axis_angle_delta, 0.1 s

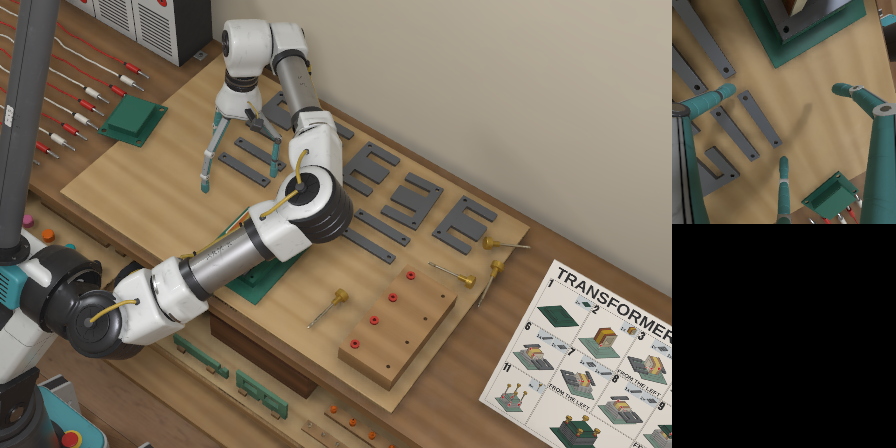R 584 -89 866, -17 -1 -98, -53 85 8, 148, tips 0 -80 199, 70 40 199, -69 40 200. Base. Camera -334 -905 2343, 51 31 -80, 59 -80 6

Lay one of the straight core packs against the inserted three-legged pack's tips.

position: 0.5 0.2 -0.7; rotation: 0.09 -0.27 -0.96 1.1; gripper: 14.8; thumb: 0.0 0.0 0.0; index: 0.0 0.0 0.0; middle: 0.0 0.0 0.0
base: 0.0 0.0 0.0
